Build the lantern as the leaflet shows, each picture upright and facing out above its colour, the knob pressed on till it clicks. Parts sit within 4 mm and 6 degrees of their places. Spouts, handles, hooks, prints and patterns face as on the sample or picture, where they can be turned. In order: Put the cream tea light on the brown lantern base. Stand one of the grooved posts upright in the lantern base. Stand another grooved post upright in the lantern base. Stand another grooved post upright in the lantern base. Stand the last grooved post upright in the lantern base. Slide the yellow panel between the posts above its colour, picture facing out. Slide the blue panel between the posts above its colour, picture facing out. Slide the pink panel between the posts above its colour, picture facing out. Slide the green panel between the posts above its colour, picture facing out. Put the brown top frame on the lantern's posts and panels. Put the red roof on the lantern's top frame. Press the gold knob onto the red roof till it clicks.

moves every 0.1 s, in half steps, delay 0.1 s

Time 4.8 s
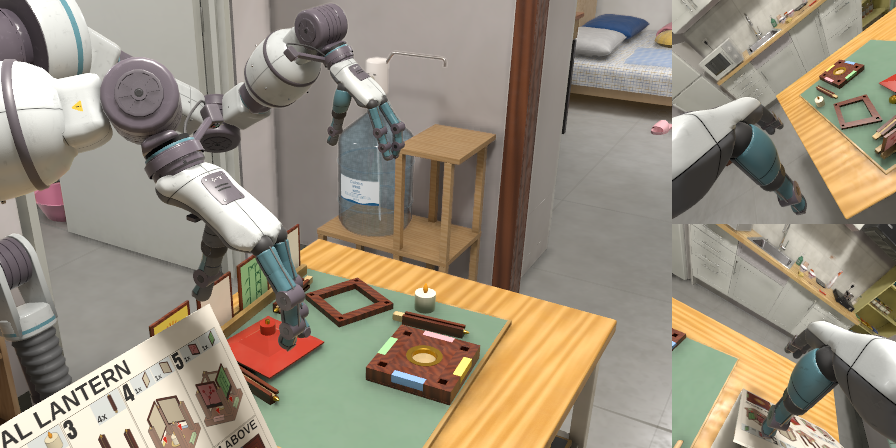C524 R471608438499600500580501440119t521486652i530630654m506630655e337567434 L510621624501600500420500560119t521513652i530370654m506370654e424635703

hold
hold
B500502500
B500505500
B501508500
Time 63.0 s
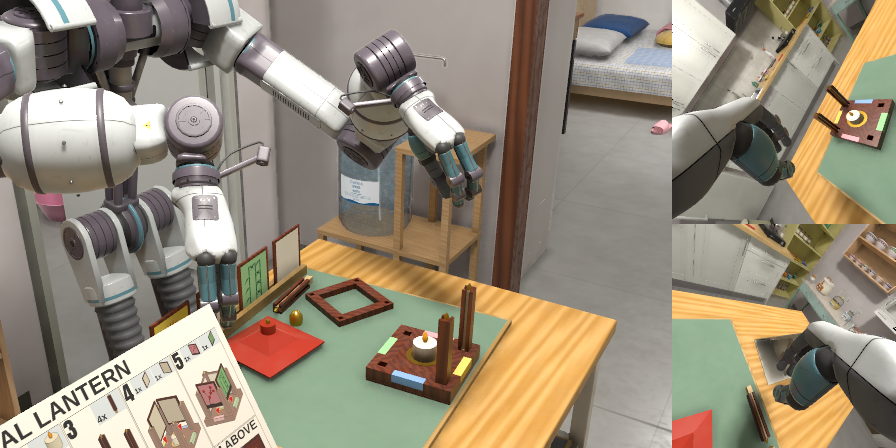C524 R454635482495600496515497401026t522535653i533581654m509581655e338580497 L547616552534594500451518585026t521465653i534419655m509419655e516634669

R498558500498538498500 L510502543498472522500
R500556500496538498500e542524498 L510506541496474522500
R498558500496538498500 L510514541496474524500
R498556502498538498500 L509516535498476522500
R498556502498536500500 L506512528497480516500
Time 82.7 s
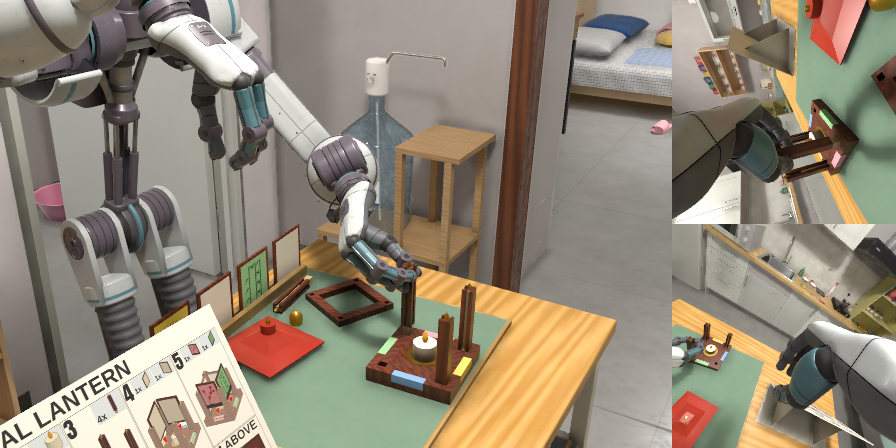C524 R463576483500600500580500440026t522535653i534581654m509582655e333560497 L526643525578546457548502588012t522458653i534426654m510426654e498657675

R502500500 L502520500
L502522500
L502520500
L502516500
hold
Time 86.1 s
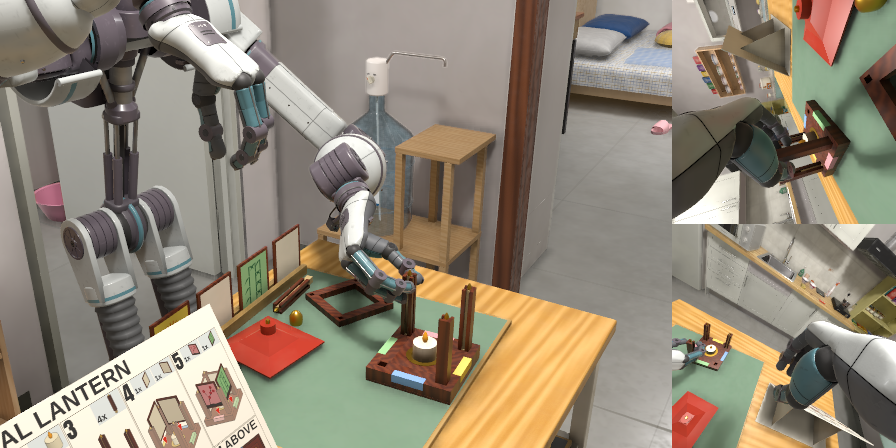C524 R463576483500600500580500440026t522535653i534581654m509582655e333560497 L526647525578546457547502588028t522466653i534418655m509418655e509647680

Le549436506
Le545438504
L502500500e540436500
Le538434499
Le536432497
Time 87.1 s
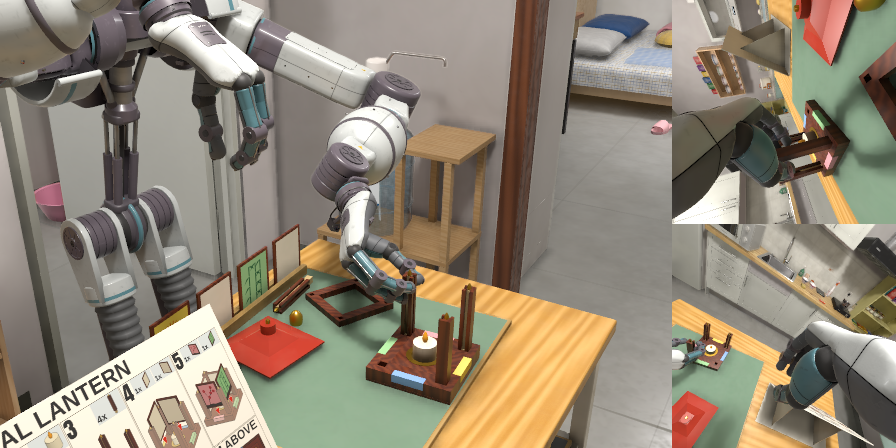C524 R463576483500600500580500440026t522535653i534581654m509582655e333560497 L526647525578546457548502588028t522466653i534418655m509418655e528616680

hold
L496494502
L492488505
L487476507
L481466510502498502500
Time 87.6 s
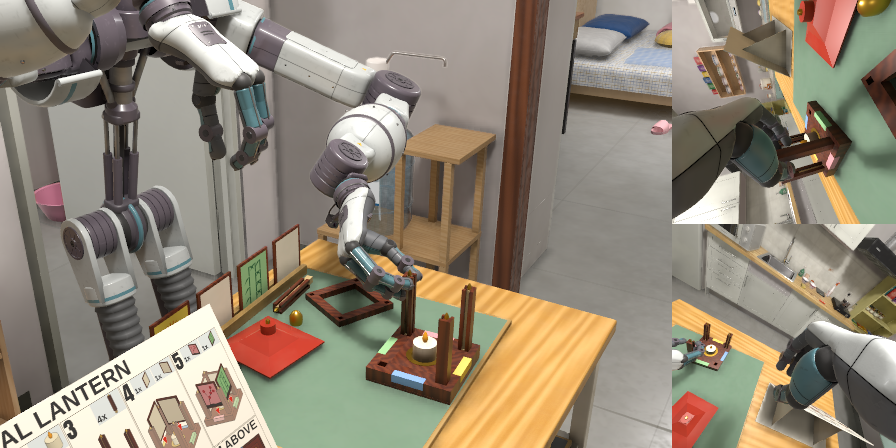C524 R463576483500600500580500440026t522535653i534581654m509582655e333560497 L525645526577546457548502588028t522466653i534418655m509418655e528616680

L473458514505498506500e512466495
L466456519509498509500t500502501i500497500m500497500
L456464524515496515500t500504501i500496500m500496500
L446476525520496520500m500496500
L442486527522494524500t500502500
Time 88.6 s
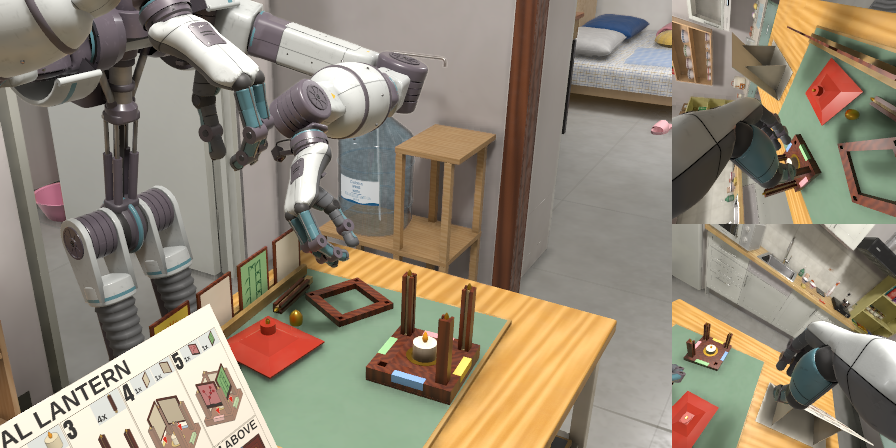C524 R463577483500600500580500440026t522535653i534581654m509582655e333560497 L498638540559578481542490590036t521470653i534414655m509414655e531603673

L440526527527494528500
L442532527525492528500
L446536525525492528500
L448540525525494528500
L456546522525494528500
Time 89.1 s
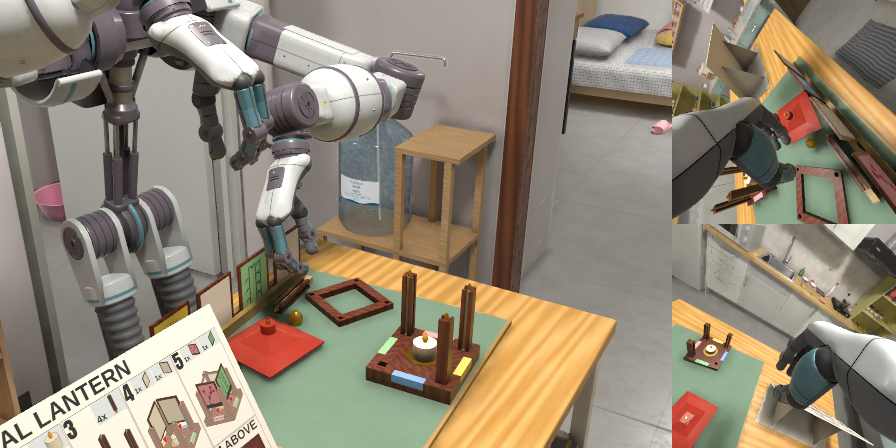C524 R463576483500600500580500440026t522535653i534581654m509582655e333560497 L481647549538593504541480589036t521470653i534414655m509414655e529604666

L459552518524494526500
L471552513522494524500
L479546510518496521500
L488534505513496513500e493514495
L494522503507498507500e496504496
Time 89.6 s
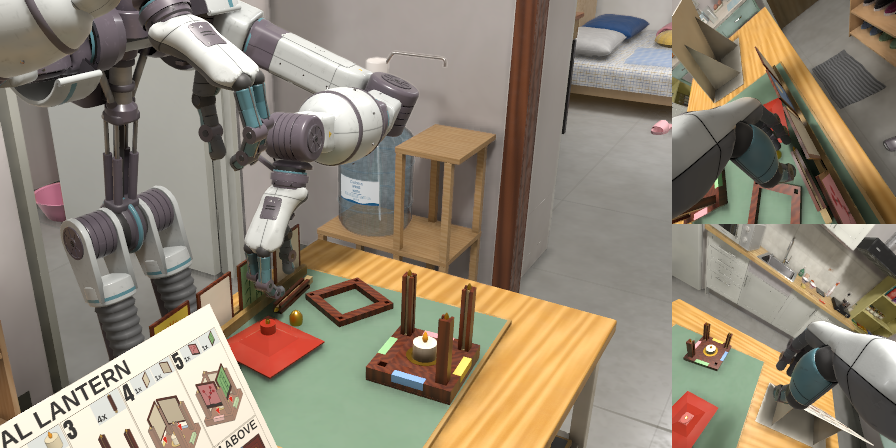C524 R463577483500600500580500440026t522535653i534581654m509582655e333560497 L472660553516596524542472586036t521470653i534414655m509414655e525613663

L498510502502500504500
hold
hold
hold
hold
hold
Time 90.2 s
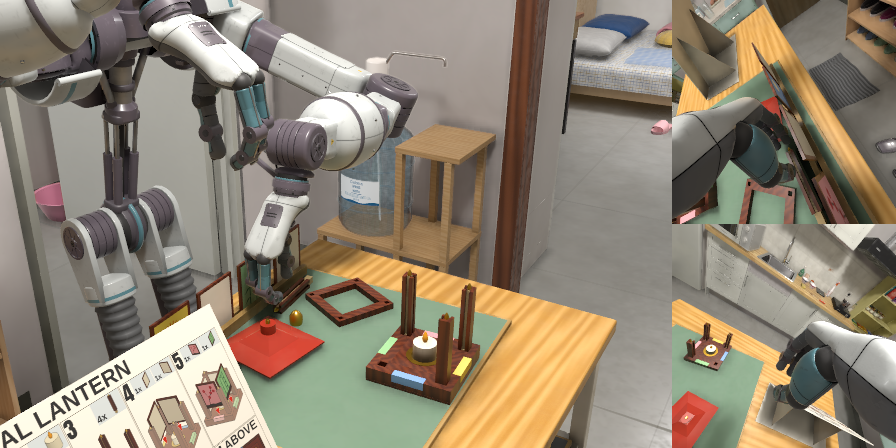C524 R463577483500600500580500440026t522535653i534581654m509582655e333560497 L471662554514596526542471586036t521470653i534414655m509414655e525613663

hold
L500506500
L502516500502498500500
L504526500
L504528498
L502522500
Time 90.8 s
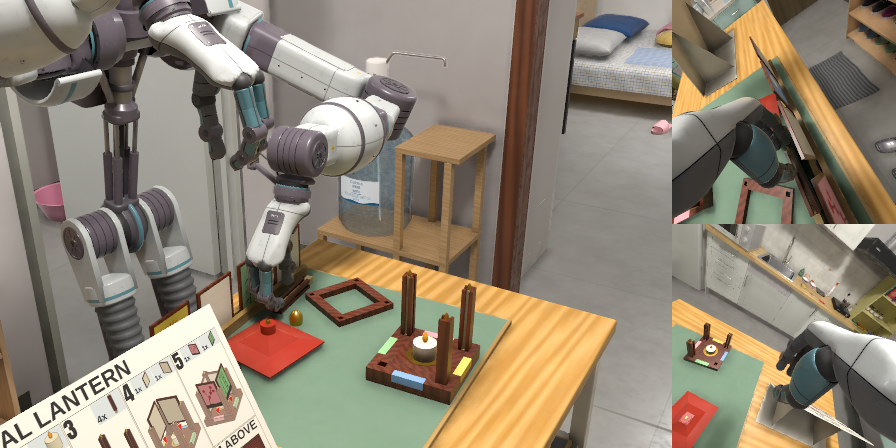C524 R463577483500600500580500440026t522535653i534581654m509582655e333560497 L472666554514595527542470586036t521470653i534414655m509414655e524615663

L502514504
L505508510
L507504513
L510500521
L512498527
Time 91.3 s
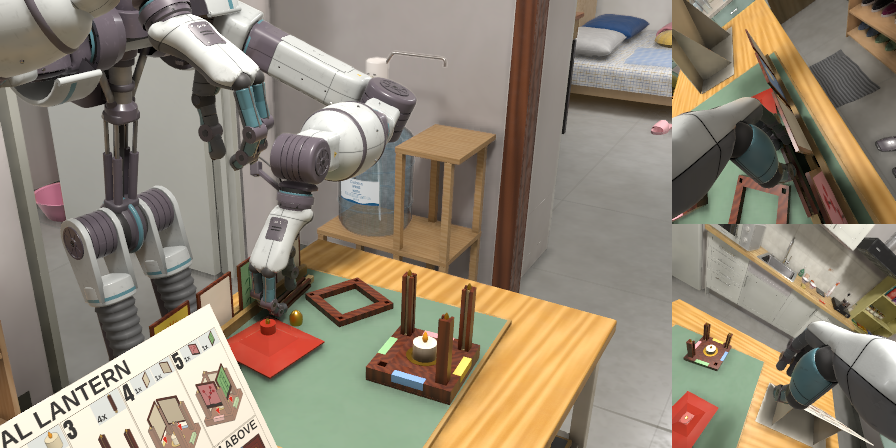C524 R463576483500600500580500440026t522535653i534581654m509582655e333560497 L473669556514595527541470586036t521470653i534414655m509414655e524616665

L515500529
L515500531500500502500
L515500531
L517500531
L517500531
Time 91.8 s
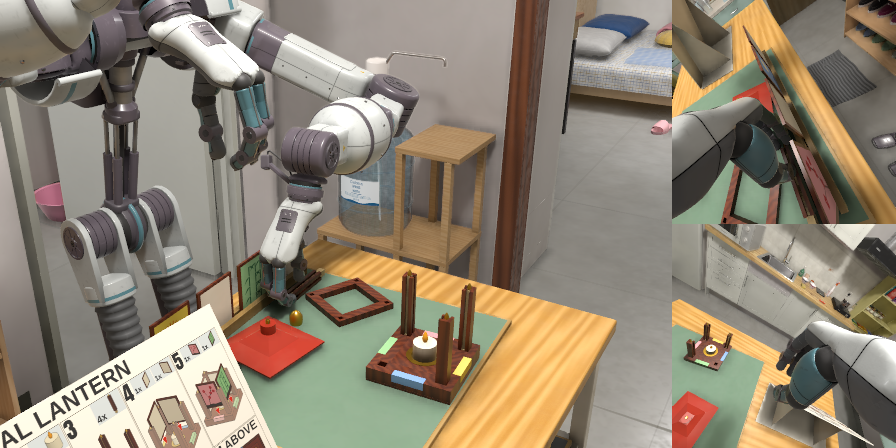C524 R463576483500600500580500440026t522535653i534581654m509582655e333560497 L477668564513596526542471586036t521470653i534414655m509414655e527616674

L515500531
L515500531
L515500531
L514498525
L510494517
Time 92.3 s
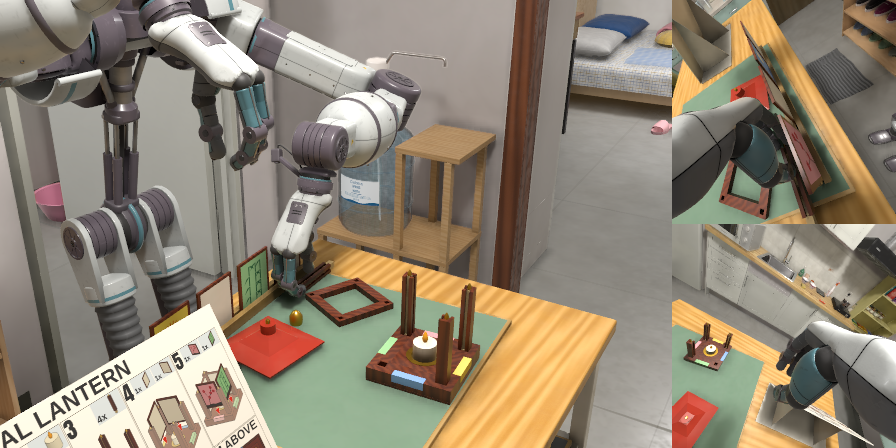C524 R463576483500600500580500440026t522535653i534581654m509582655e333560497 L481668572513596526542471586036t521470653i534414655m509414655e529616683

L503484508
L500474500e508482497
L500474496
L500482498
L500490500
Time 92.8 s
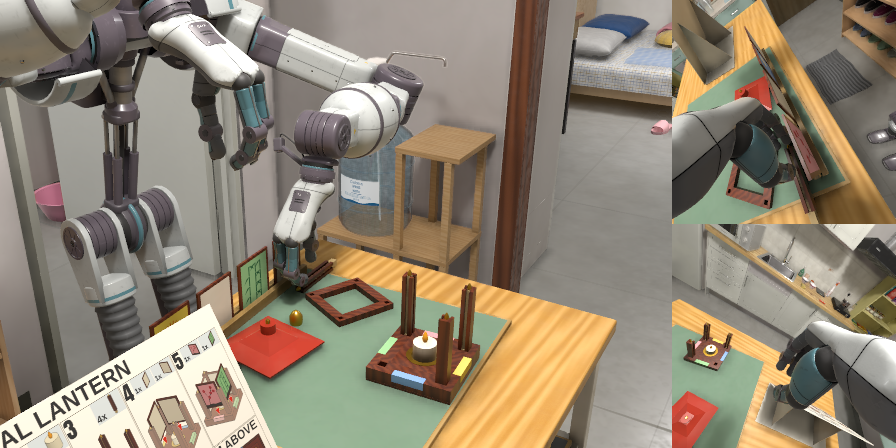C524 R463576483500600500580500440026t522535653i534581654m509582655e333560497 L482663574513596526542471586036t521470653i534414655m509414655e530613685

hold
L500500500
hold
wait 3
R506494503502502500500 L500496500498496500500
R517488509506506501500t500498500i500502500m500501500 L502490500498490498500t500497500i500502500m500502500
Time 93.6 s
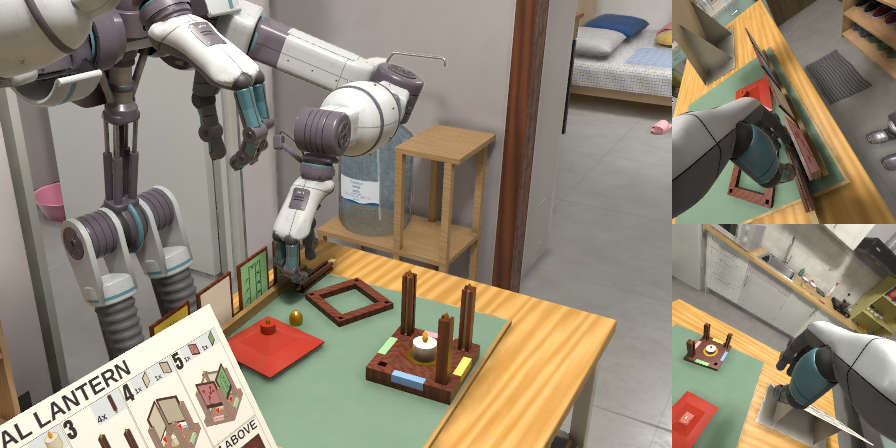C524 R463576483500600500580500440026t522535653i534581654m509582655e333560497 L482662574513596526542470586036t521470653i534414655m509414655e530612684

R536482519510510505500 L502482504496484498500t500495500i500505500m500505500
R553484530515514507500 L502474504494478499500t501491498i499504499m500504499
R572490540519518508500e590476494 L507468505492472499500t500499500i500501500m500501500
R584498545523522508500e602476497 L507462509492468497500t500499500i500501500m500501500
R588512546523522510500e604484501 L509462513490464497500t500491498i499505499m500505498
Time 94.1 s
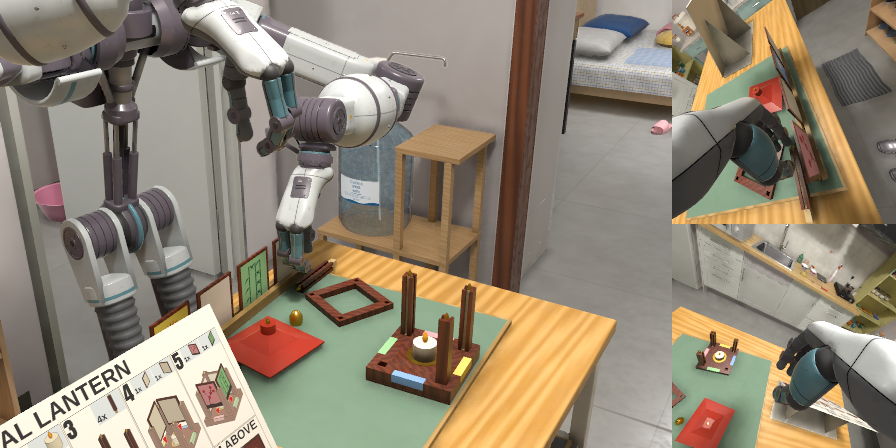C524 R473573490496599512572511432029t521533653i534583654m509582655e349557496 L482657574510597524526474593025t522463652i533418654m509418654e531611688

R584530547523522510500e601496505 L507464515490464497500t500501500i500501500m500501500
R578542543523522508500e587506506 L510466517492466497500t500496500i500501500m500502500
R568552538523522508500 L512468519492466497500t499505501i501498501m500498501
R553562528521520508500 L512476525492464497500
R538554519516516505500 L516478527490464497500
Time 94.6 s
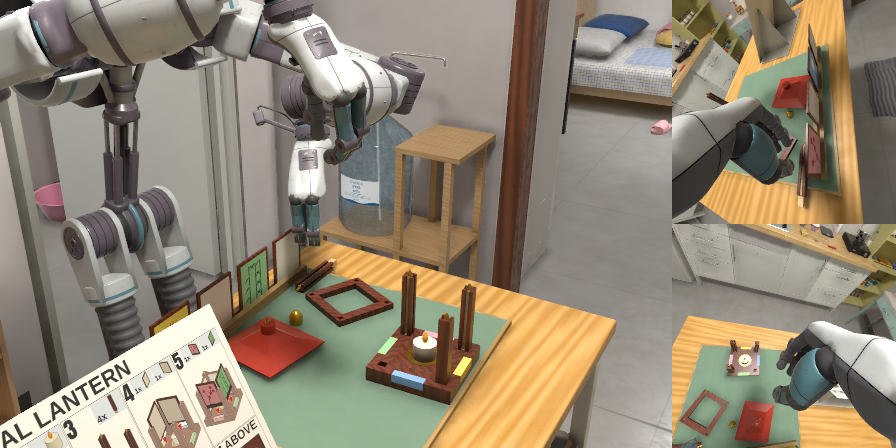C524 R495581503492593535555533423029t521533653i534583654m509582655e374556497 L484648579505598518493483598022t522462653i534420654m509420654e532610695

R521540512512512503500 L517488529490466497500
R509530507508508501500 L515500531492466497500
R502514502 L515510529492466497500e495508531
L512520527492466497500
R500500500 L510528523492464497500
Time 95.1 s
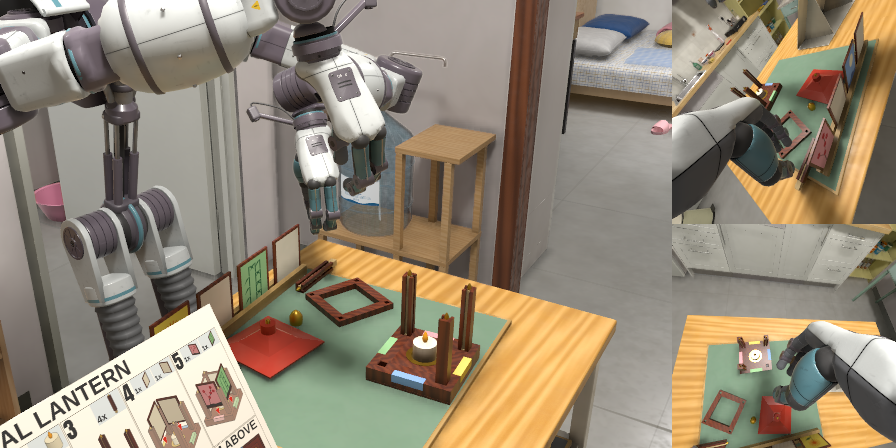C524 R501591506494589545546543422029t521533653i534583654m509582655e380561498 L489645586503600509460493591025t521465653i534419655m509419654e531612704

L508538519492464497500
L507540513492466495500
L505540510492466495500
L501540506492464497500
L499540506492466497500e483536487
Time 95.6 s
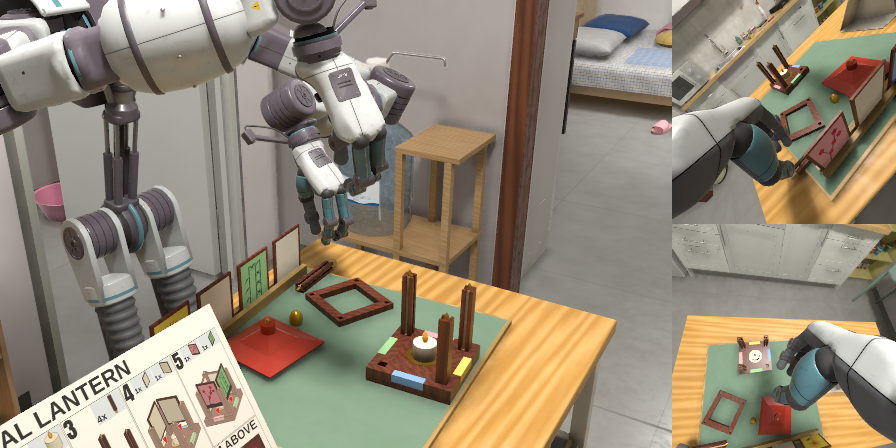C524 R501591506494589545546542422029t521533653i534583654m509582655e380561498 L491655590504600501432502574026t521465653i534419655m509419654e527621709

L500536504494470497500e485532487
L500530502496474496500e483530487
L500522500496482496500e487522489
L500514500498490498500
L498508502500496500500
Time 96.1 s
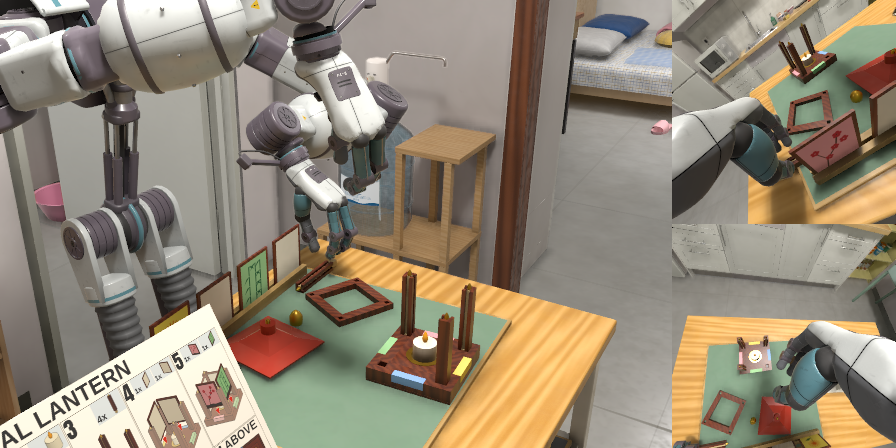C524 R501591506494589545546542422029t521533653i534583654m509582655e380561498 L491663591506600496416508553026t521465653i534419655m509419654e523629706

L500500500
L500500500
hold
hold
hold
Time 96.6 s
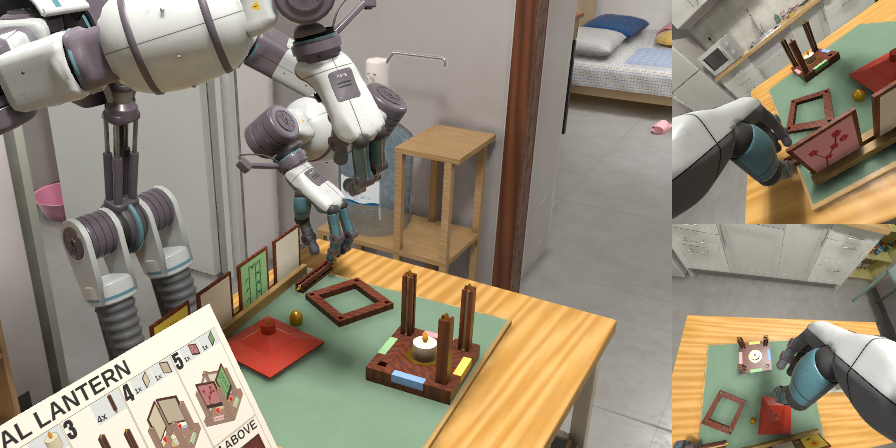C524 R501591506494589545546542422029t521533653i534583654m509582655e380561498 L491664591507600496415508551026t521465653i534419655m509419654e523630706

hold
L500510500
L502522500
L502532500500498500500
L502534500
L500526500
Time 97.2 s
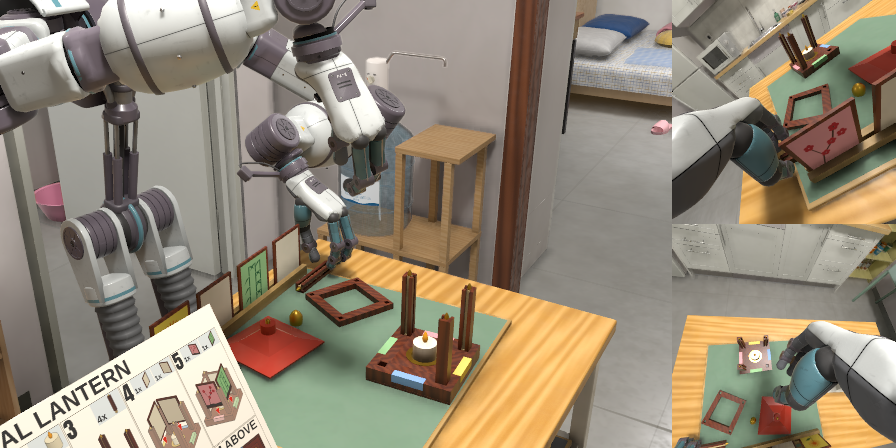C524 R501591506494589545546542422029t521533653i534583654m509582655e380561498 L492669591506600496414508551026t521465653i534419655m509419654e521632707

L500516500
L500508500
hold
hold
Lt500500501i500502500m500501500
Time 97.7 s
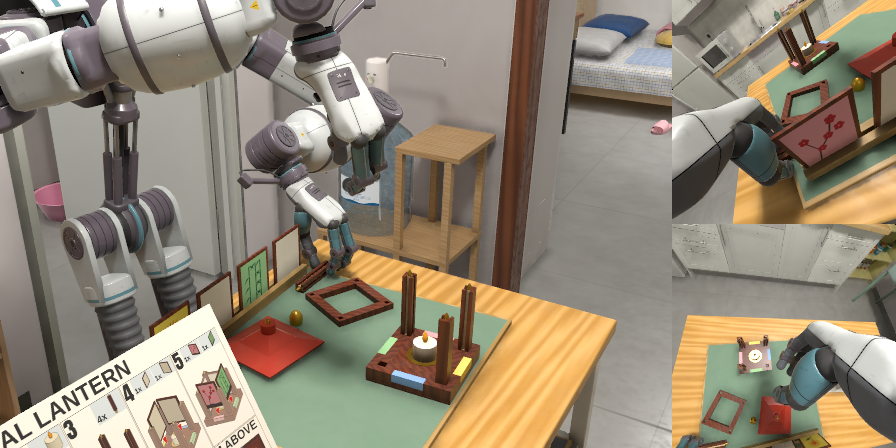C524 R501591507494589545546542422029t521533653i534583654m509582655e380561498 L491672591506600496414507551025t521464653i534419655m509419654e520633708

Lt500496501i500505500m500504500
Li500505500
L502504500498500498500t500495500i500506500m500504500
Lt500493499i500506500m500504500
Lt501493499i500506500m500504500
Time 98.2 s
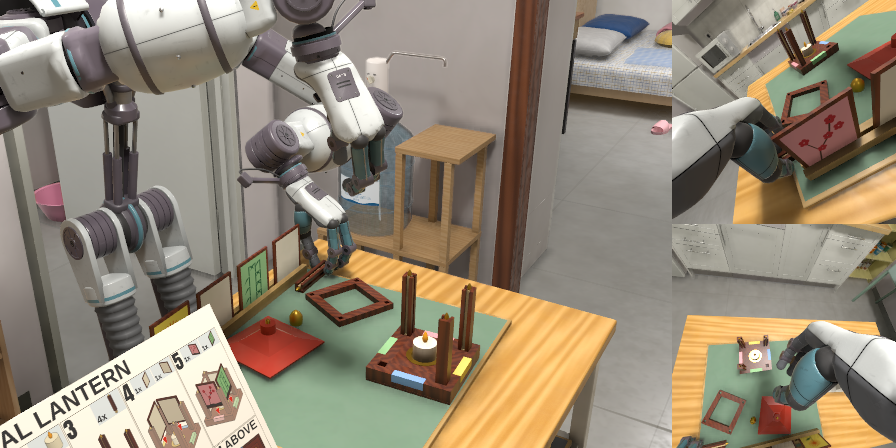C524 R501591507494589545546542422029t521533653i534583654m509582655e380561498 L491671591506600495414508551018t521463654i534425655m509423654e520633708

Lt501497499i499500499m500504500
Li499499499m500505500
Lt501490497i499506498m500502499
Lt502476492i498513496m500507496
Lt504463486i497519494m499512493
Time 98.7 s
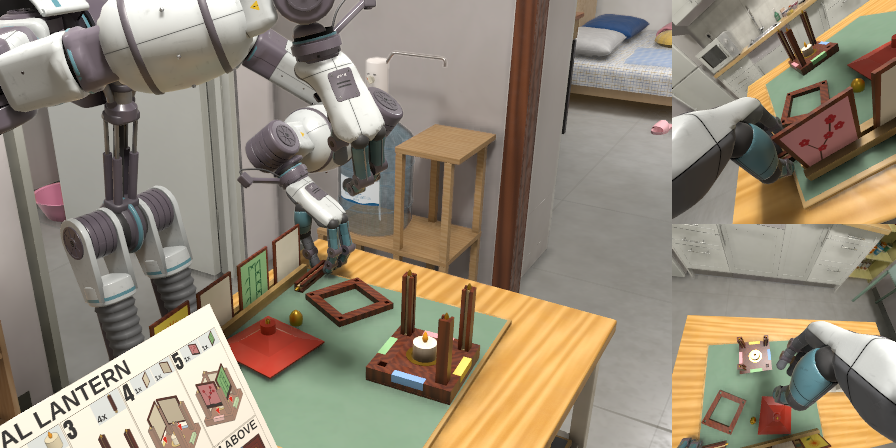C524 R501591507494589545546542422029t521533653i534583654m509582655e380561498 L491671591506600495414508551015t521462654i534428654m509427654e520633708

Lt505460484i496519493m499515492
hold
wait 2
R500498502 L502500500
R501498508 L502490500
R499512516 L502472498500502502500e512482495
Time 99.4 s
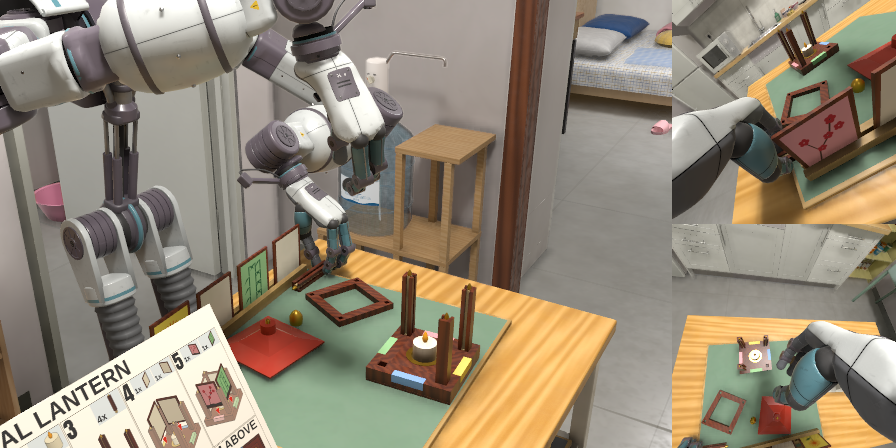C524 R501591507494589545546542422029t521533653i534583654m509582655e380561498 L491672591506600495414508551012t520460653i533429655m510427654e520633708

R496532522 L504452496501504506500
R494552523500500502500e492516497 L507432491501506510500
R496560522e492518497 L509418485499508514500
R500550518 L512408475500510518500
R499532512 L517406464500512522500
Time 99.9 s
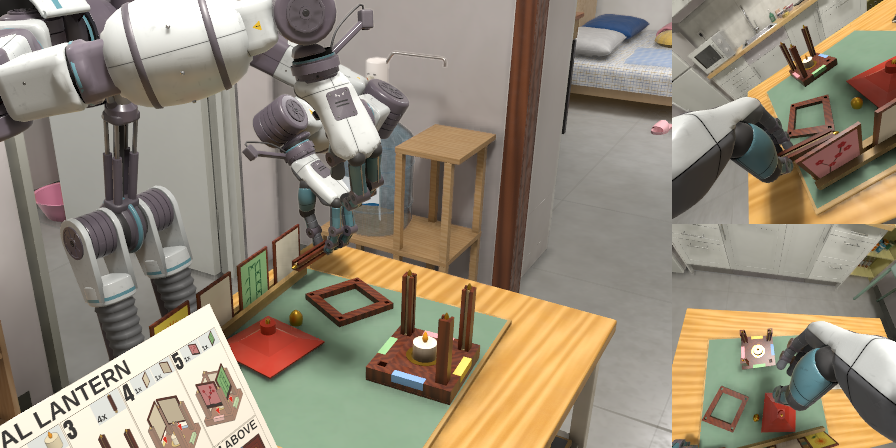C524 R500600512493589545546543422029t521533653i534583654m509582655e379564497 L492657589500600495416503554012t520460653i533428655m510427654e525627707

R498518504 L522410452498512522500e521456470
L525418444498512522500e519458462
L528424435500512522500
L530434427500512522500
L533444419498512522500
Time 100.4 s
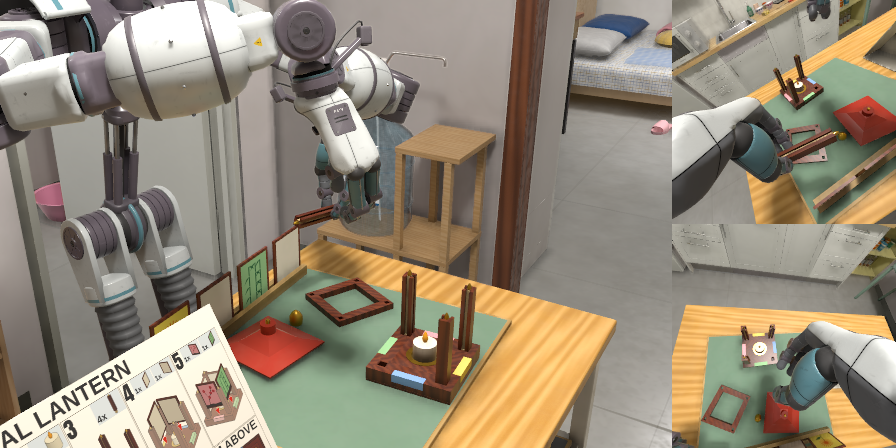C524 R500605514493589545546543422029t521533653i534583654m509582655e378566497 L497634576479598496424486564012t520460653i533428655m510427654e530616697

L537450414498510522500
L536460410498510520500
L536468408496512520500
R500500500 L538482406496512520500
L538494408498510520500e486486427
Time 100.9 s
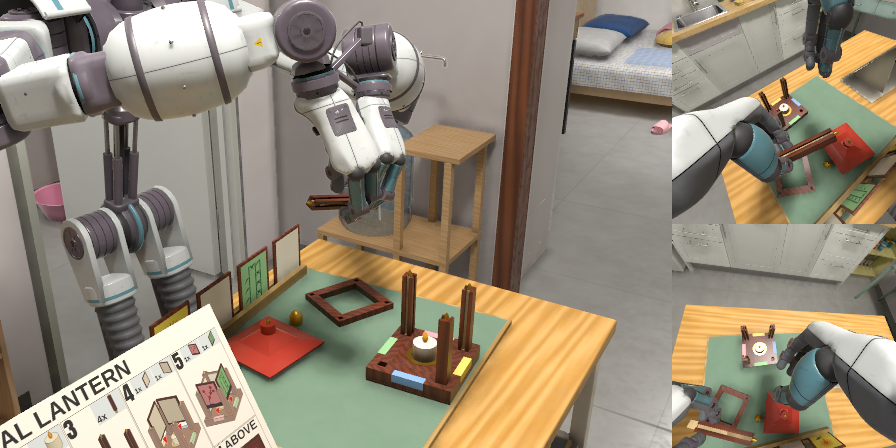C524 R500605514493589545546543422029t521533653i534583654m509582655e378566497 L506620553459591499437472572012t520460653i533428655m510427654e530611677

L533506417498508518500
L528514431497506514500
L518520454499504510500
L512516475498502504500
L505508490498502500500
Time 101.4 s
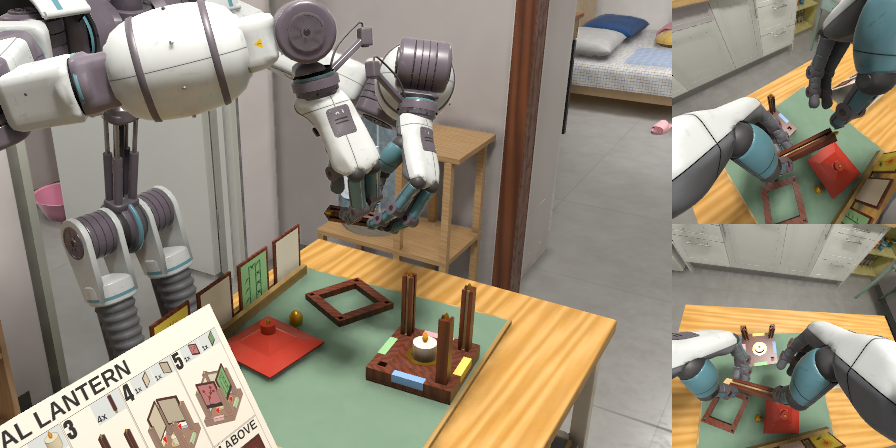C524 R500605513493589545546543422029t521533653i534583654m509582655e378566497 L514621533444583503448463577012t520460653i533428655m510427654e525609660

L502504498498500500500
hold
hold
L500502500
hold
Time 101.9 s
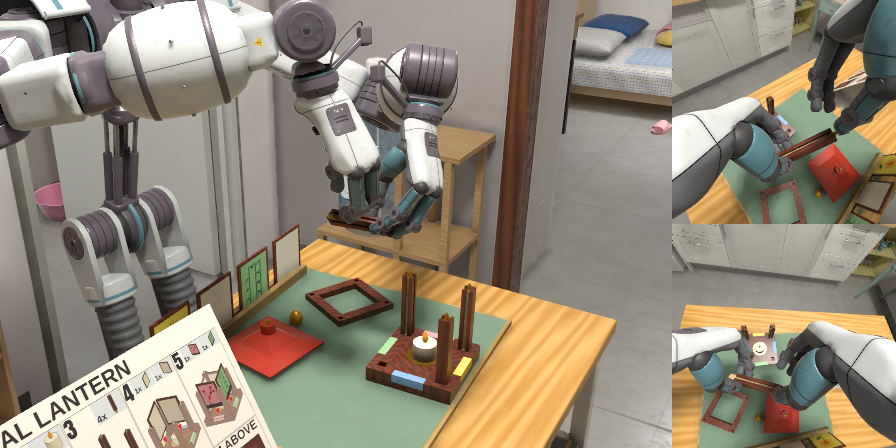C524 R500605514493589545546543422029t521533653i534583654m509582655e378566497 L514622531444583502449464578012t520460653i533428655m510427654e525609658

L500502500
R500500500 Lt506463484m498516492
hold
hold
R496506502498502498500
R493514509
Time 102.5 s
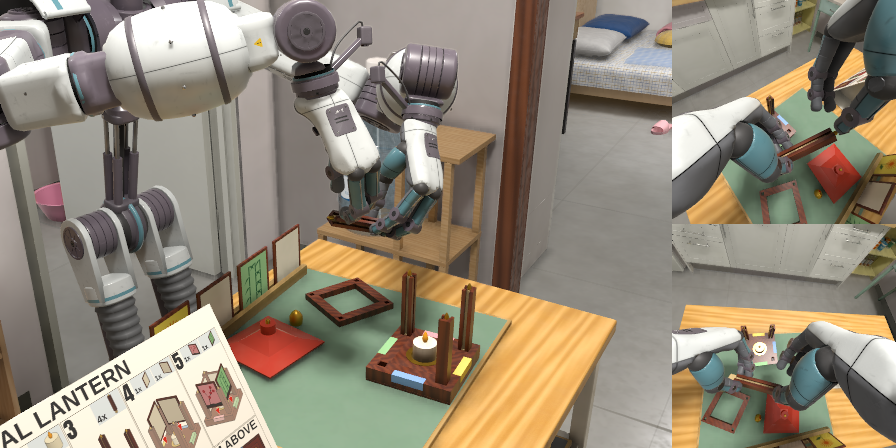C524 R500605514493589545546543422029t521533653i534583654m509582655e378566497 L514622531444583502449464578012t520459653i533428655m510427654e525609659

R491524515498504496500
R492532519497506494500
R494538521498504496500
R496536518
R499528514
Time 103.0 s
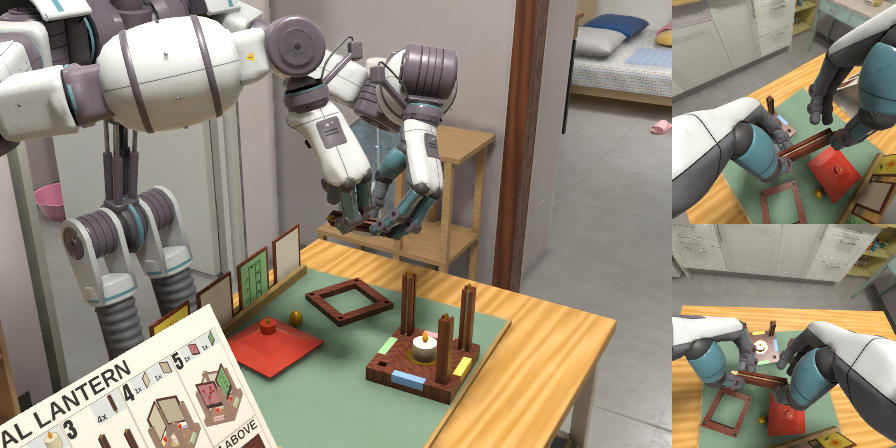C524 R498612517498590543544539419029t521533653i534583654m509582655e374570497 L514622531444583502449464578012t520459653i533428655m510427654e525609659

R501518508
R500508502
hold
Rt500503500i500499500m500498500
Rt500506500i500495500m500494500
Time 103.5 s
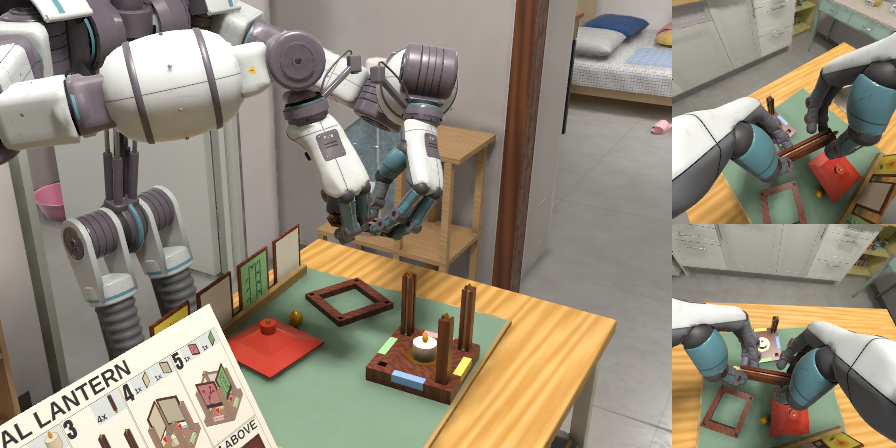C524 R498616519498590543544539419029t521533653i534583654m509582655e374572497 L514622531444583502449464578012t520459653i533428655m510427654e525609659

hold
Rt500505500i500495500m500494500
Rt500505500i500495500m500494500
Rt500505500i500495500m500494500
Rt500500499i500495500m500500499
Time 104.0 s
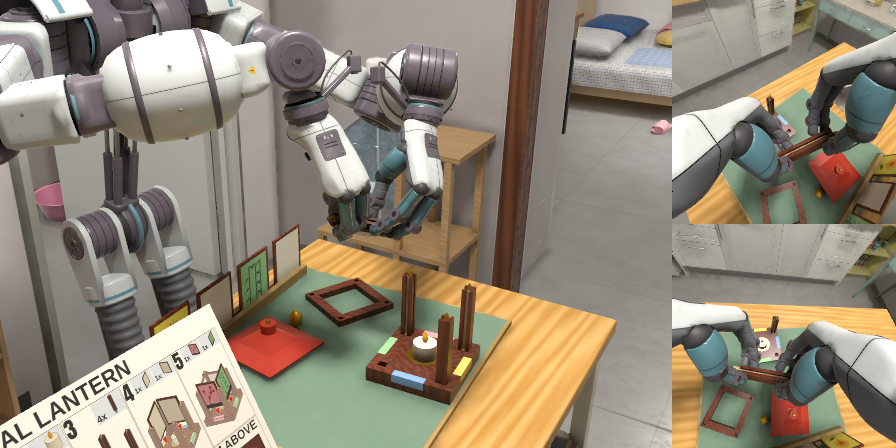C524 R498616519497590543544539419016t521539654i534576655m509575655e374572497 L514622531444583502449464578012t520459653i533428655m510427654e525609659

Rt500507498i499497499m500496498
Rt502522493i498492497m500489495
Rt504534487i497486494m499483492
Rt504538484i497483493m499482491
Rm498481491
hold
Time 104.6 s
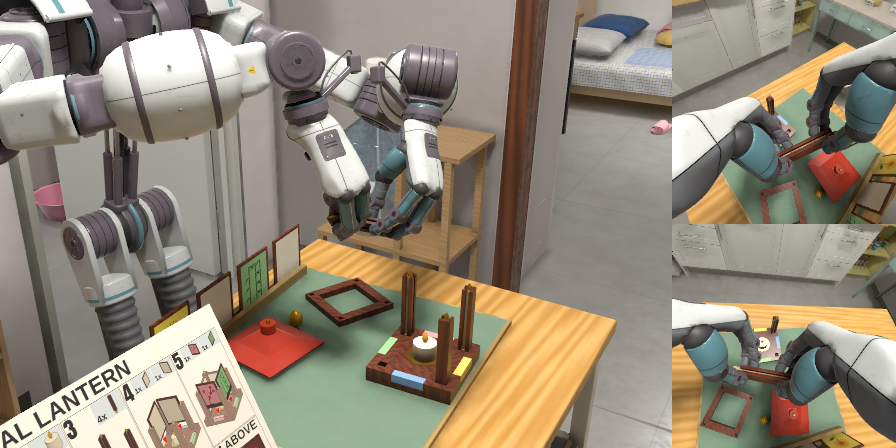C524 R498616519497590543544539419011t522542653i533574654m510574655e374572497 L514622531444583502449464578012t520459653i533428655m510427654e525609659

hold
Lt503481494i499510497m498509496
Lt499500500i500501500m500501500
Lt500501500i500499500m501500500
Lm501499500
Lt500500499i499499499
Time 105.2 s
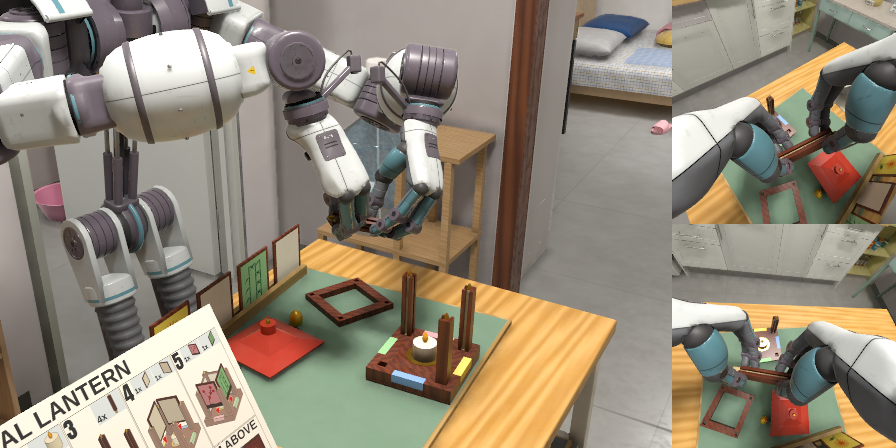C524 R498616519497590543544539419011t521542653i533574654m509574655e374572497 L514622531444583502449464578016t520462654i533427655m510426654e525609659

Lm500499499
Lt500504499i499495499m500495499
Lt501506500i500490500m499491500
Lt501505500i501491500
Lt501501501i501496500m499497501
L502498500
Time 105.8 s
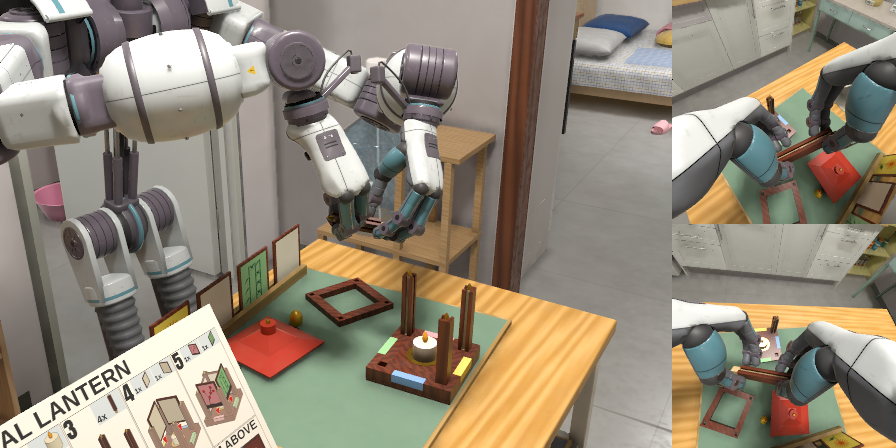C524 R498616519497590543544539419011t521542653i533574654m509574655e374572497 L514622531444583502449464578029t521467653i533418655m509418654e525609659

L506492499
L514480503m500501500
L523466506502498496500
R502498500498500500500 L534458519501496492500t500498499
R502494500496498502500 L545456536501496488500t500499500i500501500
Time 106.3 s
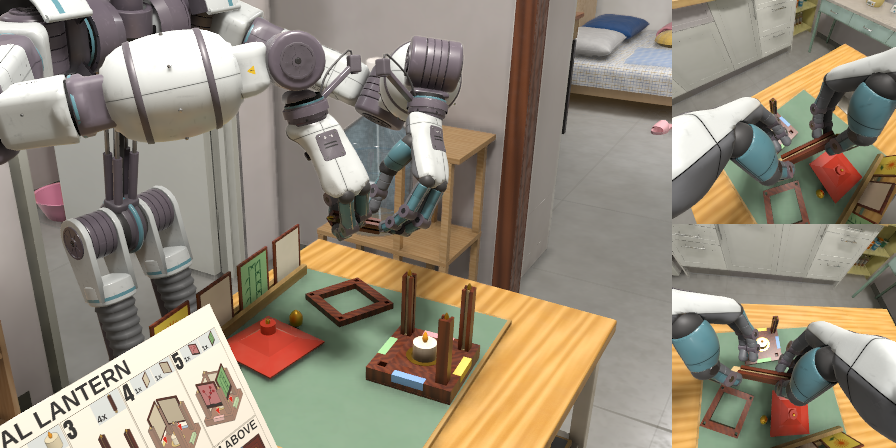C524 R498616519497590543544539419011t521542653i533574654m509574655e374572497 L517618532445583502448464577028t521466654i533418654m509418654e526607658

R506490499490494505500 L555466555500494482500
R514488497485488507500 L560474571502490476500
R519490492479484510500 L563488583504490474500e529478580
R523496486475482512500 L564500585504490474500
R527502484473482514500e549474512 L564508585504490474500
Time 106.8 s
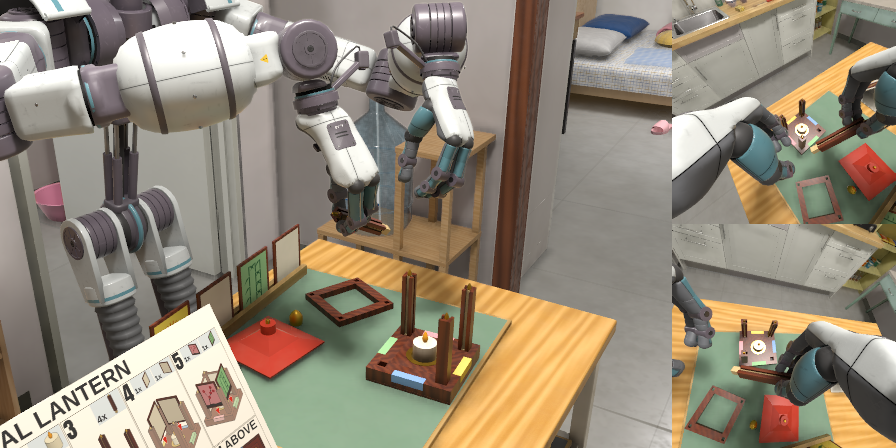C524 R500614517490594532549533419011t521542653i533574654m509574655e380568498 L532610548461592500437473573027t521465654i533418654m509418654e532600673

R528510481471480515500e547476514 L564512585502490474500
R527516484471480513500e545482514 L563518583502490474500
R525522484471480513500 L561526583504488474500
R523526486471480513500 L555530576504490476500
R521526486471480513500 L548532562504492478500
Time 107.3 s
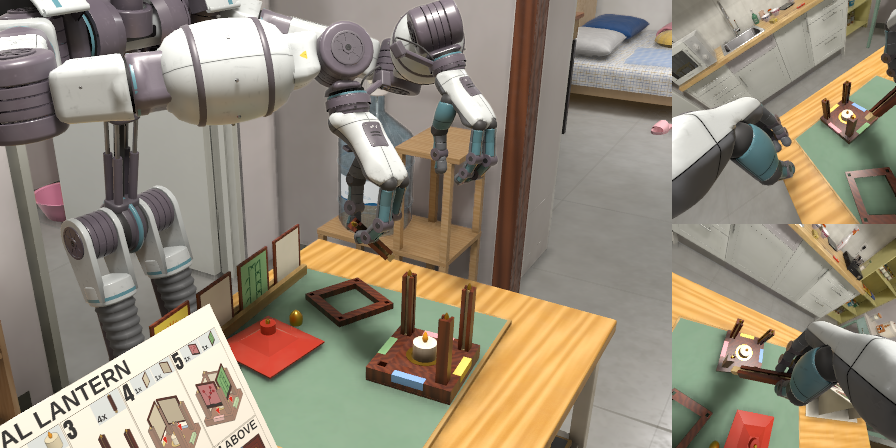C524 R506617511474596504560519422011t521542653i533574654m509574655e392563501 L551615571485599499425490565027t521465654i533418654m509418654e535600697

R521530488471480515500 L534532545502494482500
R519534488471480515500 L521526528501496488500
R517534490471480513500 L511516515501496494500
R515536491473480512500
R513538493473480512500e529498512 L500500500500500498500
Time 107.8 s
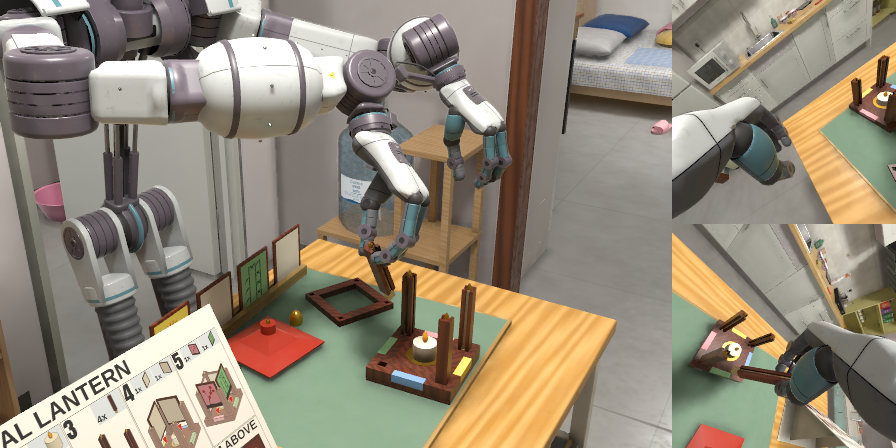C524 R511625507464589472572508431011t521542653i533574654m509574655e402563505 L560622582499600500420500560027t521465654i533418654m509418654e534602709

R510540495471480513500e527498512
R510540499471480515500e527504512
R508538499473480514500e525506512 Le502492502
R506540499475480512500e521508512
R502534500477482510500e517506511
